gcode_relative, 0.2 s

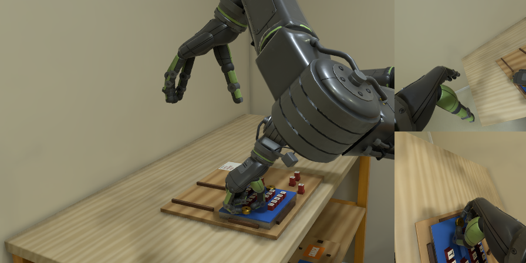R 442 45 37, -1 -15 -99, 82 56 -9, 11, tips 17 27 107, 18 63 108, 6 43 73, -10 40 65, -21 39 59. L 442 254 369, 0 0 -100, -100 0 0, 96, tips 15 12 123, 21 -106 124, 4 -106 125, -13 -107 122, -28 -104 102. Base. Camera 147 936 515, 40 -87 -27, -91 -41 -5

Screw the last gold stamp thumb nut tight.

T1 G91 G1 X-0.4 Y0.8 Z0.0 A0.3 B1.1 C7.3 S0.0
T1 M100 (thumb) -0.4 -1.2 -1.7
T1 M100 (index) 0.5 -1.2 -2.5
T1 M100 (middle) 0.0 -0.2 -1.3
T1 M100 (ring) 0.3 0.6 -1.5
T1 M100 (little) -0.2 0.5 -1.1
T2 G91 G1 X-0.4 Y-0.1 Z0.2
